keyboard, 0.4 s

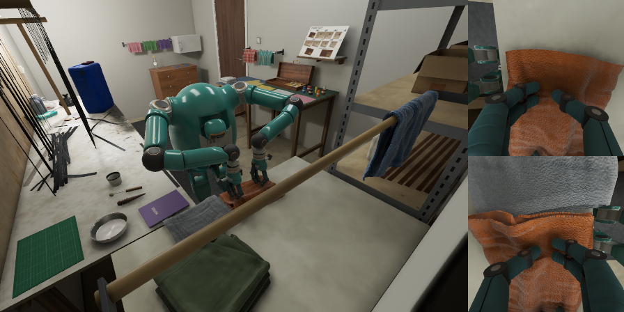R -30 698 730, 2 100 -5, -58 5 81, 15, tips 0 -16 145, 12 17 146, -12 15 146. L 96 699 823, 3 100 -3, 58 -5 -81, 18, tips 0 17 145, 12 -18 146, -12 -18 147. Base. Camera 1554, -3 54 84, 100 5 0

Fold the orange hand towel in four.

R> f12 x15 thumb 0 2 0 index 0 -3 0 middle 0 -2 0 L> f12 w1 x9 thumb 0 -2 -1 index 0 2 0 middle 0 2 -1
